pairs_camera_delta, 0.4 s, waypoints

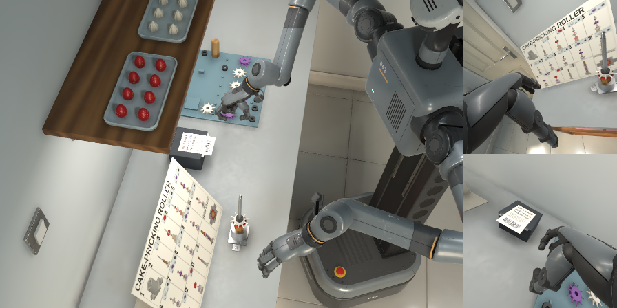R 7 -120 1942, 3 73 68, -99 -9 14, 25, tips 17 18 108, 27 75 109, 6 44 74, -13 40 67. L 137 275 1488, -2 56 83, 96 -22 17, 96, tips 17 13 122, 29 -106 123, 6 -107 125, -18 -107 121. Base. Camera 2437, 1 -56 -83

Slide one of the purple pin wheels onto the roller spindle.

R: position x=-10 y=-55 z=+68 rotation rx=+0.0 ry=-2.4 rz=-0.5 grip=+1 thumb thumb_x=+0 thumb_y=+0 thumb_z=+0 index index_x=+0 index_y=+0 index_z=+0 middle middle_x=+0 middle_y=+0 middle_z=+0 ring ring_x=+0 ring_y=+0 ring_z=-1 | L: position x=+0 y=+0 z=+0 | base forward=+0 left=+0 turn_left=+0.0
